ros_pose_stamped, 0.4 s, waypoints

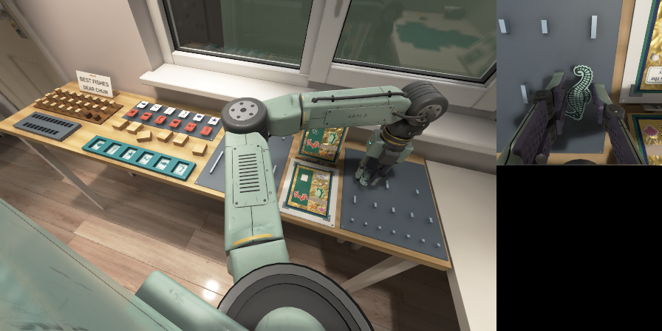R 718 -106 56, 0 0 -100, -15 99 0, 29. Base. Camera 225 35 549, 56 30 -77, 46 -89 0
pose: {position: {x: 0.7175, y: -0.1063, z: 0.0564}, orientation: {x: -0.076, y: 0.997, z: 0.000, w: 0.002}}
gripper: {position: 0.0287}
base: {forward: 0.0000, left: 0.0000, turn_left: 0.000}

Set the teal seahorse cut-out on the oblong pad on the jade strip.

pose: {position: {x: 0.6706, y: 0.0126, z: 0.0540}, orientation: {x: -0.076, y: 0.997, z: 0.001, w: 0.000}}
gripper: {position: 0.0269}
base: {forward: -0.0001, left: 0.0001, turn_left: 0.000}
